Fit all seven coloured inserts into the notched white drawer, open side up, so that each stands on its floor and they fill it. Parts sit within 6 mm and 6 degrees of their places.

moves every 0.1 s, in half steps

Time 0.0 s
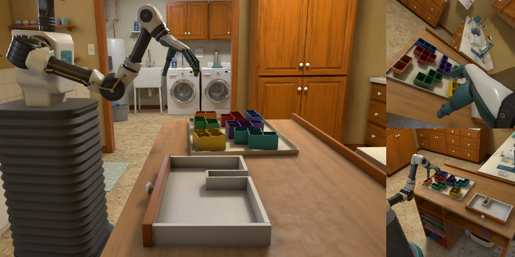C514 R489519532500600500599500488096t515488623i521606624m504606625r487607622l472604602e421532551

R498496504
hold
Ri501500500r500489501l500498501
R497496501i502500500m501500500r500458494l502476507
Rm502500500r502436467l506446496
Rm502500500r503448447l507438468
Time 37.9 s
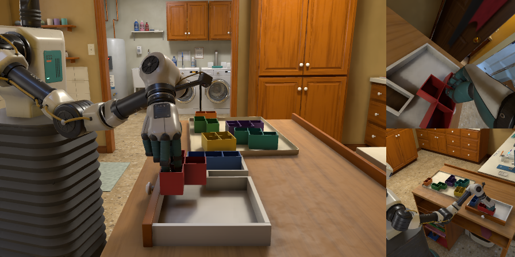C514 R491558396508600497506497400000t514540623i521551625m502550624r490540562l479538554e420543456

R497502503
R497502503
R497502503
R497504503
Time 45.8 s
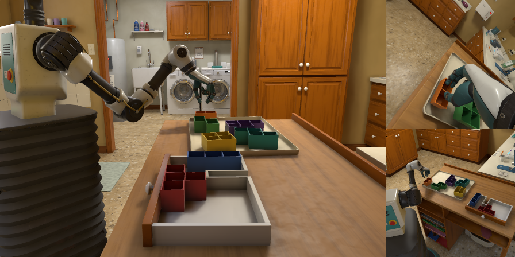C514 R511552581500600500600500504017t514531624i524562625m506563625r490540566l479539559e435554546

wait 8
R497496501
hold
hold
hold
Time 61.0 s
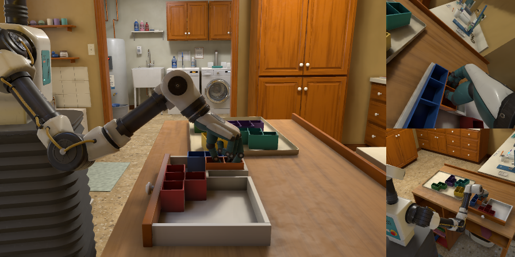C514 R520567426503600498599496487009t516533624i527556625m506558625r491540559l479539555e425559431

Rt499498500i498508500m500505500
R497494501i497502500l500501503
R497482501r500500502l500500502
R497468501m500500501
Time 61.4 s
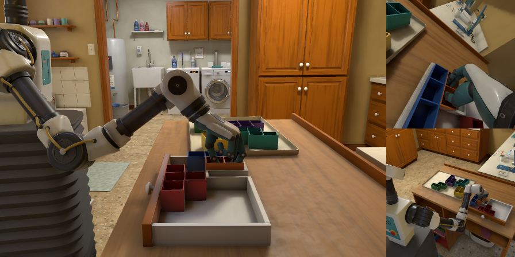C514 R519566425503600498599497487018t515531624i524563625m506563625r491539563l479539558e425559431

R497452501l500500501
R497444501500498500500r499500502
R495440491500488504500t500500501
R492446483501476507500r500501501
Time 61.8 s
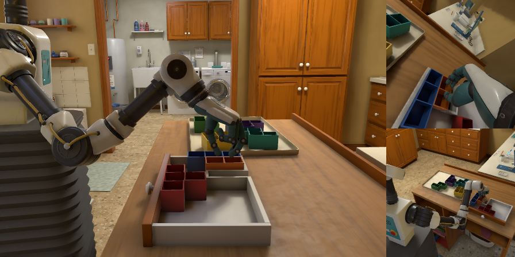C514 R519557425503600498599497490017t515531624i524563625m506563626r490539565l478539559e429555430

R493464486502458505500r500501501
R495484496501444503500
R497496501502434501500
R497496501502434501500
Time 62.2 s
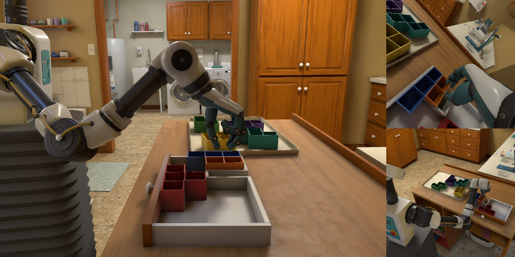C514 R518553423500600499597500526017t515531625i524563625m506563626r490540566l478539559e430548420

R497496501500434500500
R498496504501434498500
R498496504501434498500
R497496501503438499500
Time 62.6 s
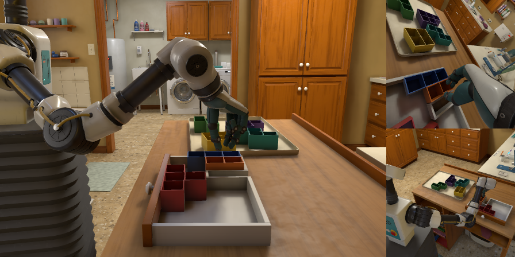C514 R518553423500600500575500566017t515531625i524563625m506563626r490540566l478539559e433541417

R497496501500448500500
R497494501500460500500
R497494503500478500500
hold
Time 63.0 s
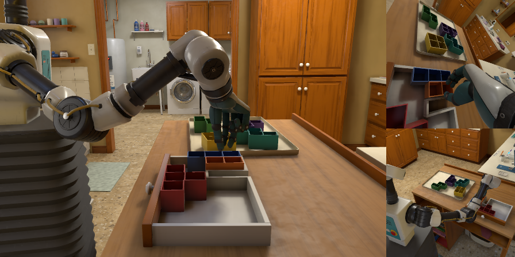C514 R518553423500600500553500585017t515531625i524563625m506563626r490540566l478539559e438536419

hold
hold
hold
B500500501
B501499508
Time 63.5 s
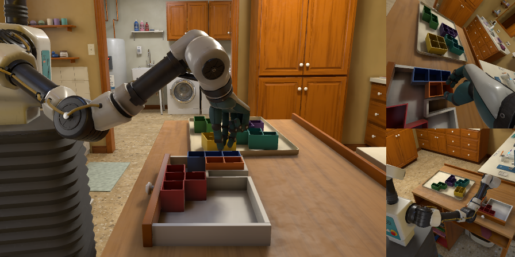C514 R519553423500600500553500585017t515531625i524563625m506563626r490540566l478539559e438536419

B503499520
B505498534
R500498504 B507497546
B508496557
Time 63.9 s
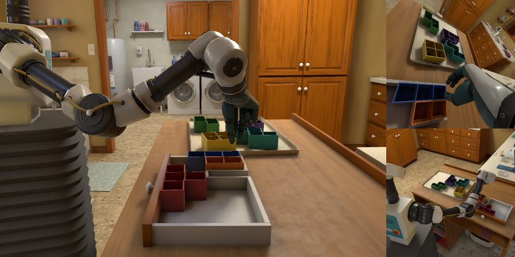C514 R528553441500600500543500590017t515531625i524563625m506563626r490540566l478539559e447536426

B510496566
B511495574
B511495577
B511495578
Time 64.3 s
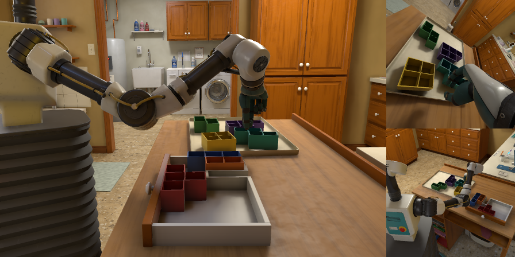C514 R542553477500600500523500597017t515531625i524563625m506563626r490540566l478539559e465536444

B511496576
B511496574
B510496566
B509496557
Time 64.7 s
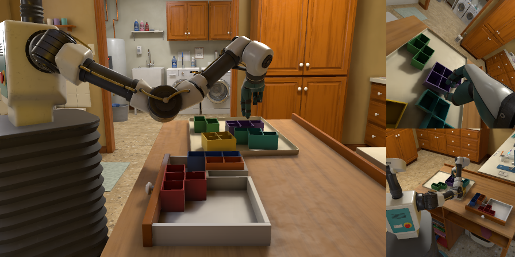C514 R547553514500600500503500600017t515531625i524563625m506563626r490540566l478539559e478536467

B507497546
B505498534
B502499520
hold
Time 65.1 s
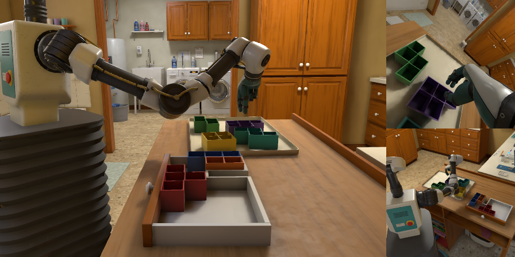C514 R547553530500600500494500600017t515531625i524563625m506563626r490540566l478539559e484536479

hold
hold
hold
hold
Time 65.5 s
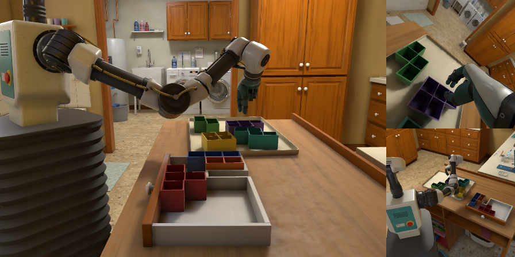C514 R547553529500600500494500600017t515531625i524563625m506563626r490540566l478539559e483536479

hold
hold
hold
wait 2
R500516476500504500500
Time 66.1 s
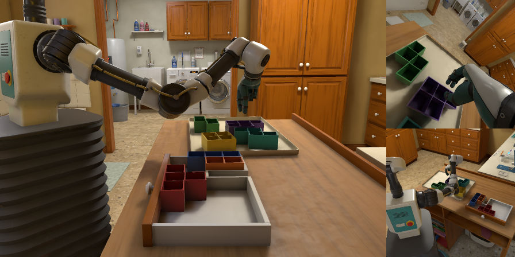C514 R547553529500600500494500600017t515531625i524563625m506563626r490540566l478539559e483536479

R502536455500506500500
R501548457500506500500
R499542482
R498536499
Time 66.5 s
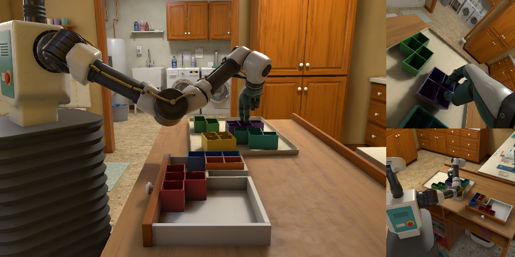C514 R548561523500600500498500600017t515531625i524563625m506563626r490540566l478539559e482540471

R497532503
R497522503
R496514500
R496506498
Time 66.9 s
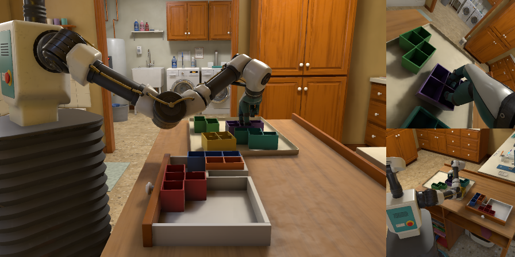C514 R548567523500600500497500600017t515531625i524563625m506563626r490540566l478539559e481541471

R496500498
hold
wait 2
Rt500506500i500496501m500494500
hold
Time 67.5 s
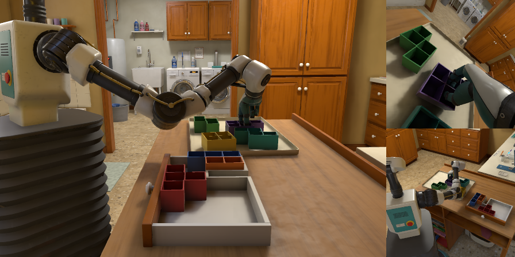C514 R547567523500600500497500600016t515532625i524563625m506562626r490540566l478539559e480542471

Rt500506500i500495500m500494500
Rt500506499i500493499m500494499
Rt500506500i500493500m500494500
Rt500505500m500495500
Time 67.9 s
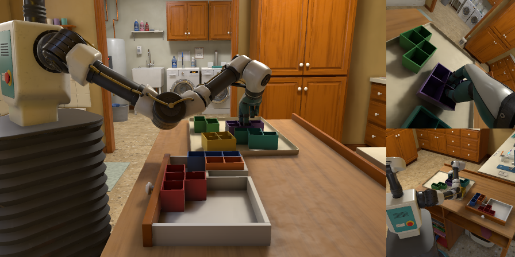C514 R548567523500600500497500600001t515539625i524555626m506554626r490540566l478539559e480542471

Rt500501500m500499500
Rt502512495i498495497m500495496r500500499l501500499
Rt503523489i497490495m499489493r500500497l501500497
Rt504530484i497487493m499486491
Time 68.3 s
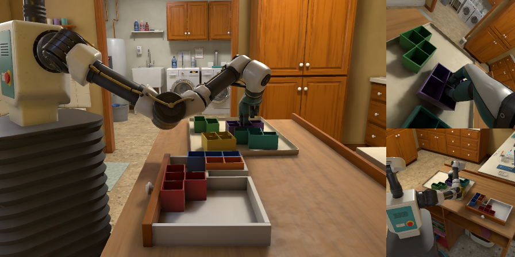C514 R548567523500600500497500600000t515541624i523553625m507553625r490540565l479539558e480542471

Rt504528485r500500497
Rt504528486i497486494m500485492r500500497l501500497
Ri496486494l501499498
hold
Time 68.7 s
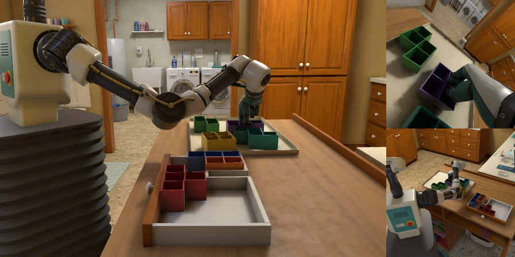C514 R547567523500600500497500600000t515542624i523553625m505552625r490540561l479539555e480542471

hold
Rm499487493
Rt502528486
hold
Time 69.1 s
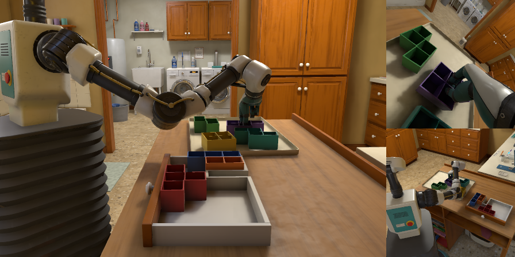C514 R548567523500600500497500600000t516542624i522554625m508552625r490540561l480538555e480542471

hold
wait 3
R498486499
R498474499
R496454500
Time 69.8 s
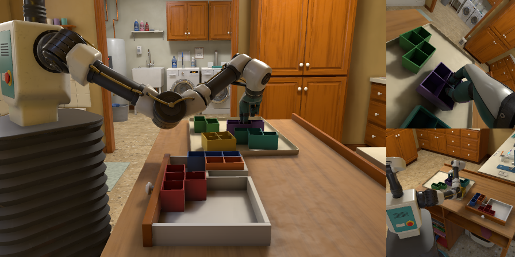C514 R548565523500600500498500600000t516542624i522554625m508552625r490540561l480538555e481541471

R496442500
R496432500
R498434505500502500500
R500448530500510500500
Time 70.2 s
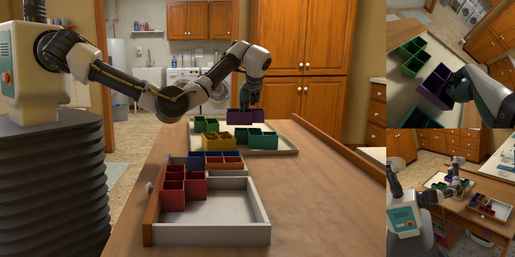C514 R548554523500600500498500600000t516542624i522554625m508552625r490540561l480538555e483537472

R502464560498520499500
R503474578498530499500
R505478574498538499500
R501484546500552500500
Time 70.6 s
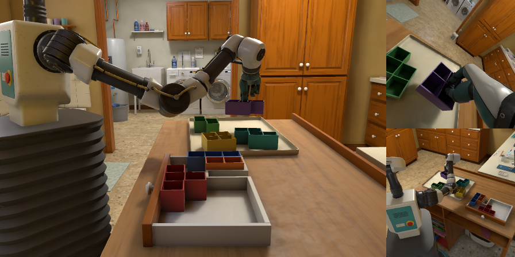C514 R549549536500600499517501599000t516542624i522554625m508552625r490540561l480538555e483536486

R499490517500564500500
R498496499501572498500
R496496498501572498500
R495496502500572500500
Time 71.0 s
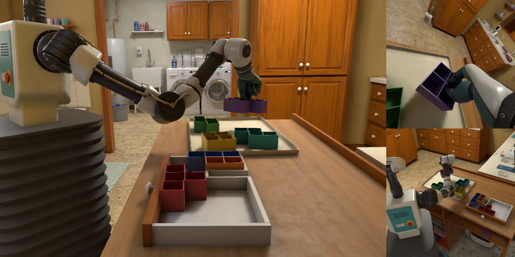C514 R550548538500600500560500580000t516542624i522554625m508552625r490540561l480538555e478543488

R497496503498574499500
R497496501498574499500
R496498500498574499500
R496496500500574500500
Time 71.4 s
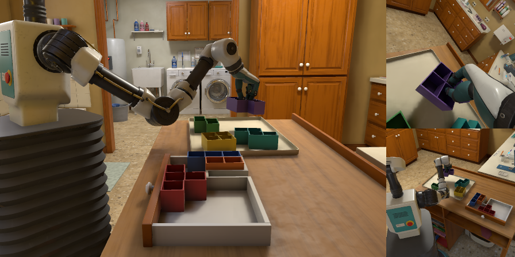C514 R550548539500600500592500540000t516542624i522554625m508552625r490540561l480538555e472547498

R497496501500574500500
R498496499497574501500
R497496501497574501500
R496496500497572501500
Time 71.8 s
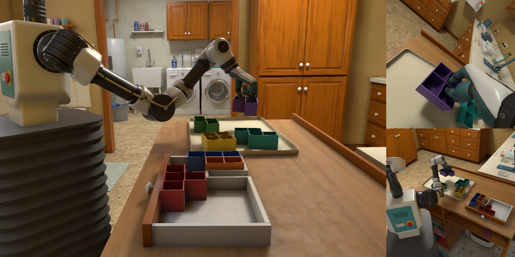C514 R550548539499600500599501489000t516542624i522554625m508552625r490540561l480538555e468545509

R496496500498570499500
R497496501498560499500
R497496501500546500500
R496496498500526500500
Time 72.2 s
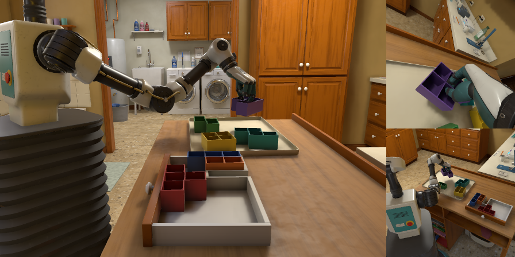C514 R549548539499600500586501450000t516542624i522554625m508552625r490540561l480538555e468539516

hold
hold
hold
B500500498
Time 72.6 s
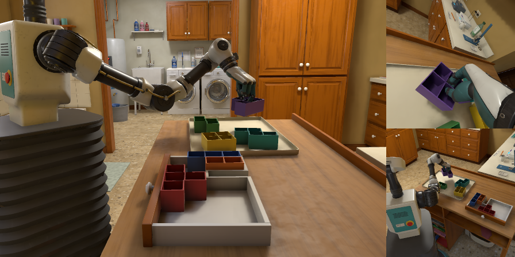C514 R549548539500600500584500446000t516542624i522554625m508552625r490540561l480538555e468538517

B501500492
B502500482
B503500472
B504501463
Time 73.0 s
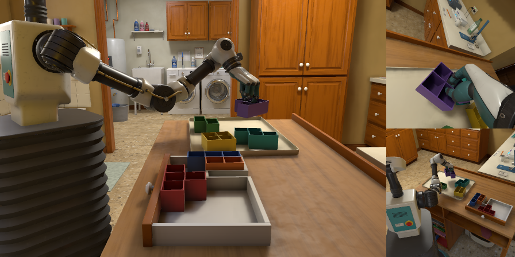C514 R552548529499600500581500441000t516542624i522554625m508552625r490540561l480538555e469538513

B504501454
B505500446
B506500438
B507500431
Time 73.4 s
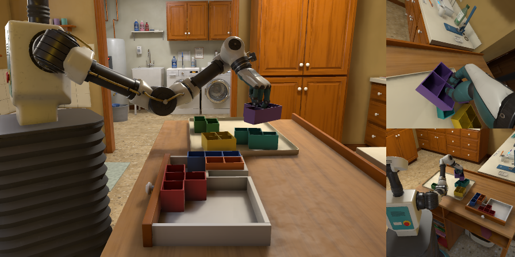C514 R556548501500600500570500429000t516542624i522554625m508552625r490540561l480538555e471538500

B507501426
B508501422
B508501419
B508500417
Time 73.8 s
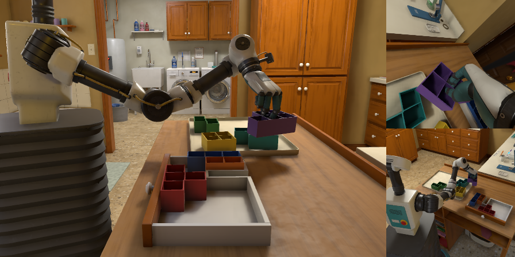C514 R553548461500600500552500415000t516542624i522554625m508552625r490540561l480538555e471538480

B508500416
B509500416
B508501417
B508501420
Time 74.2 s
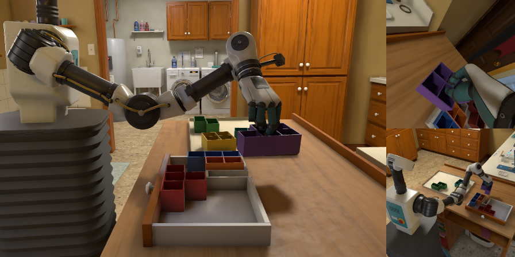C514 R541548421500600501530501405000t517542624i522554625m508552625r490540561l480538555e466538459

B508500424
B507500427
B506500433
B506501439
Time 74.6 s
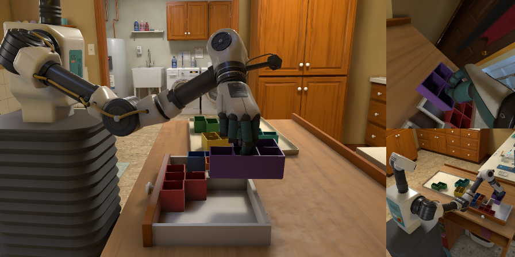C514 R523548390500600501510501400000t516542624i522554625m508552625r490540561l480538555e457538442

B506501447
B504501456
B503500465
B503500474
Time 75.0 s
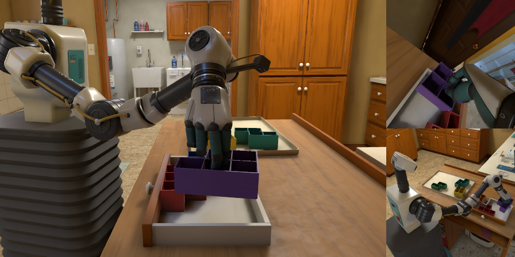C514 R510548374500600501498501400000t516542624i522554625m508552625r490540561l480538555e450538433

B502500483
hold
hold
R498494504
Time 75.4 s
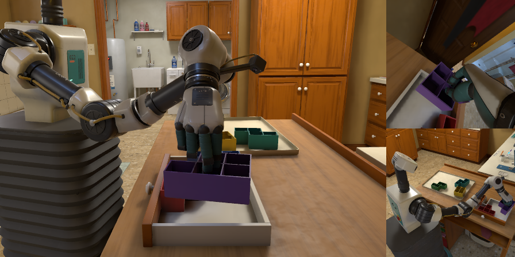C514 R508548371500600501496501400000t517542624i522554625m508552625r490540561l480538555e448538431

hold
hold
hold
R507496510496490500500
R515496515492480499500
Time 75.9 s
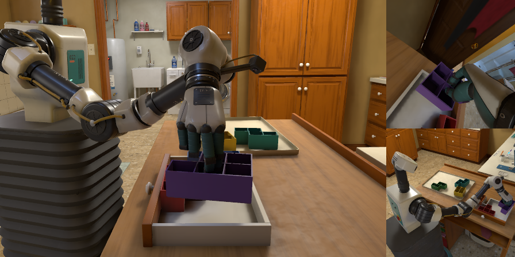C514 R509548372500600499500499400000t517542624i522554625m508552625r490540561l480538555e448539431

R522496520489474500500
R519498517489476500500
R512512512492484499500
R504530506
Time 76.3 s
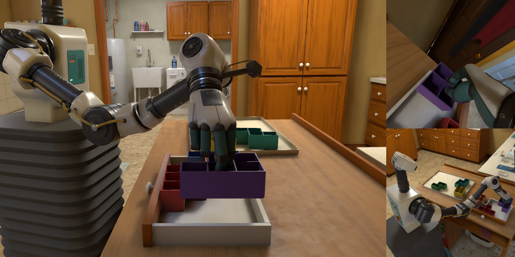C514 R513550374501600493514493401000t517542624i522554625m508552625r490540561l480538555e447542434

R498540504
R497538503
R498526504
R499510502
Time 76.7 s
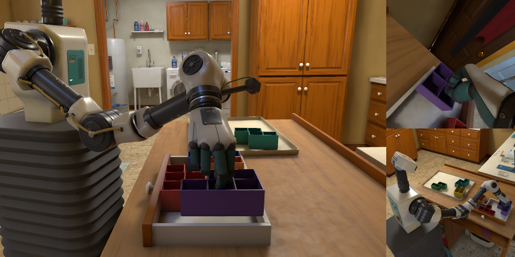C514 R513557374501600493514493401000t517542624i522554625m508552625r490540561l480538555e445546435

hold
hold
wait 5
R497496503
hold
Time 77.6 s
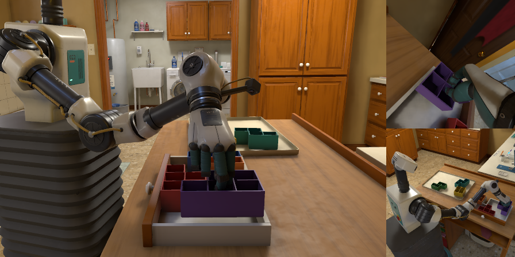C514 R512558374501600493514493401000t517542624i522554625m508552625r490540561l480538555e444546435

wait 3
R497500501
R496504500
R495506502
R497504503
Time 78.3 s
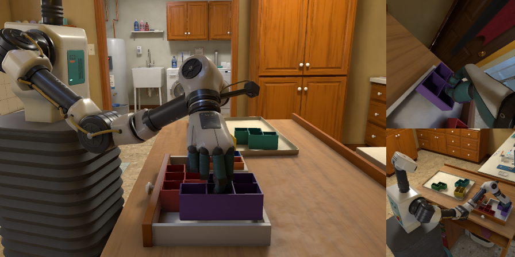C514 R512559374501600493514493401000t517542624i522554625m508552625r490540561l480538555e444547435

R499502502
R501502503
R501504503
R499508502
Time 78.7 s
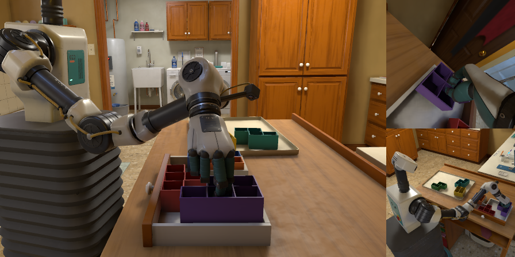C514 R512560374501600493514493401000t517542624i522554625m508552625r490540561l480538555e443548435

R499508502
R499508502
R499508502500500500500
R499508502
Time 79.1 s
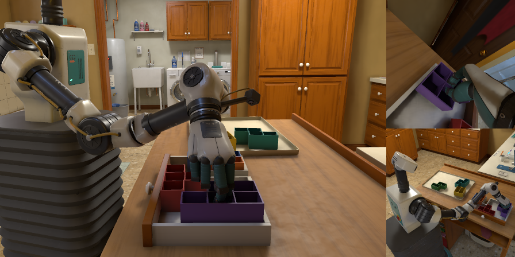C514 R512563374501600493514493401000t517542624i522554625m508552625r490540561l480538555e443549436

R500506500
R500506500
R499508502
R498508504
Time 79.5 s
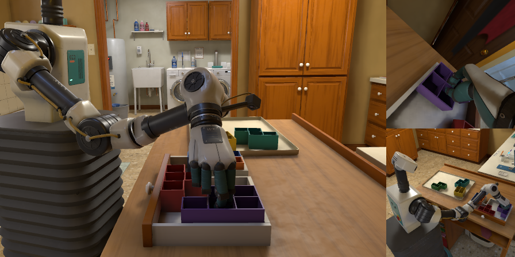C514 R513565373501600493514493401000t517542624i522554625m508552625r490540561l480538555e442549436

R498508504
R499506502
hold
hold
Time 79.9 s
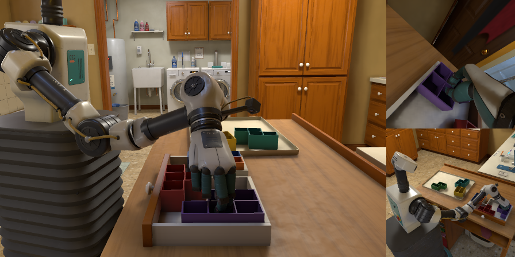C514 R513567373501600493514493401000t516542624i522554625m508552625r490540561l479538555e442550436

Rt501524489i498488495m497489495l500499500
Rt500510496i499495498m499495498l500499500
Rt500499500i500501500m500501500l500501500
Rt500497500i500503500m501503500l500501500
Rt500496500i500505500m501505499
Rt499491500i500510500m500511500r500500502l500500502
